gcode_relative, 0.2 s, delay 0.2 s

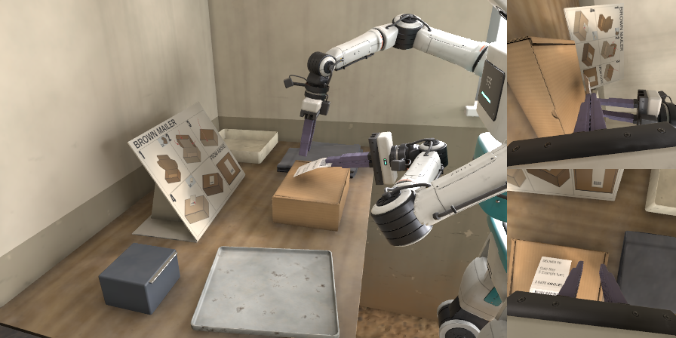R 579 -133 138, 17 1 -98, 3 -100 0, 38. L 483 -43 141, 97 -15 -22, 22 0 98, 0. Base. Camera 328 921 537, 34 -85 -39, -93 -36 -5

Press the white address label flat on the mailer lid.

T1 G91 G1 X0.4 Y36.3 Z-8.0
T2 G91 G1 X0.0 Y-0.5 Z-14.6 A-0.4 B2.0 C0.1 S0.0
